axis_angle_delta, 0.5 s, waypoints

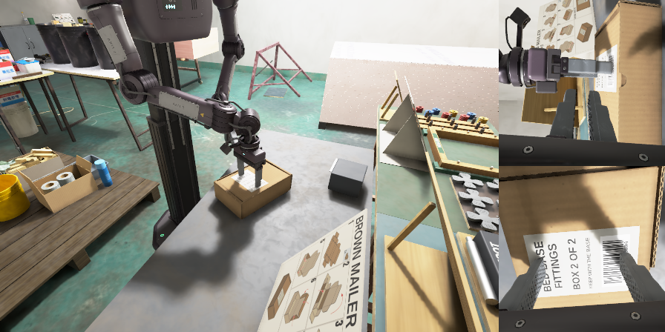R 452 -15 83, 1 0 -100, -100 7 -1, 78. L 318 46 136, 87 -48 -14, -13 7 -99, 12. Base. Camera 951 -504 605, -59 58 -56, 70 71 0

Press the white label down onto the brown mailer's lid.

right position: -1.3 -1.9 3.1; rotation: -0.06 -1.00 -0.01 5.1; gripper: 7.8
left position: 0.2 0.1 -0.1; rotation: 0.10 0.99 0.01 0.1
base: 0.0 0.0 0.0
